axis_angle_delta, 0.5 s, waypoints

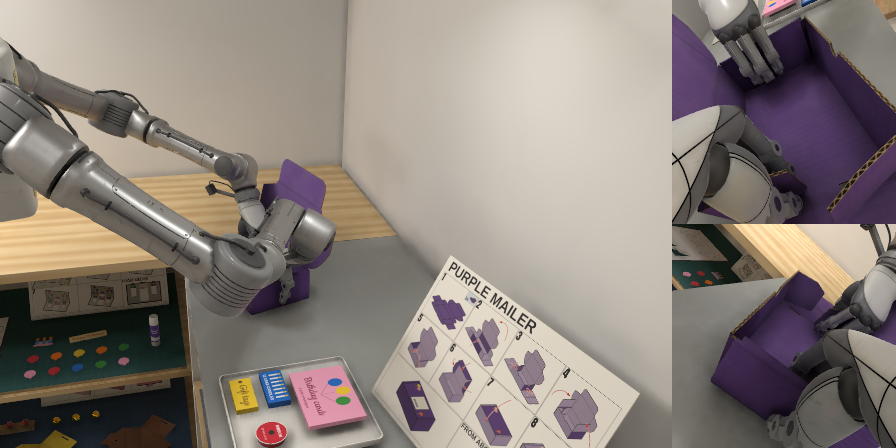R 593 -104 26, 0 0 -100, -5 100 0, 14, tips 17 42 133, 25 71 134, 6 73 132, -11 72 131. L 613 110 17, -12 8 -99, -16 98 10, 0, tips 17 -38 134, 24 -52 134, 6 -53 133, -11 -56 130. Base. Camera 4 -1251 817, 49 76 -43, 85 -52 3

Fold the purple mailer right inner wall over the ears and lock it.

right position: 0.0 0.2 0.1; rotation: -0.18 0.19 0.97 0.3; gripper: 2.0; thumb: -0.1 -0.5 0.1; index: 0.0 0.0 0.0; middle: 0.0 0.3 0.3; ring: 0.0 -0.1 0.1
left position: -0.2 0.1 -1.2; rotation: 0.19 0.97 0.16 1.5; thumb: 0.1 -1.8 -0.6; index: -0.2 0.6 -0.3; middle: 0.0 0.0 0.1; ring: 0.0 -0.1 0.0
base: -0.1 0.0 0.0
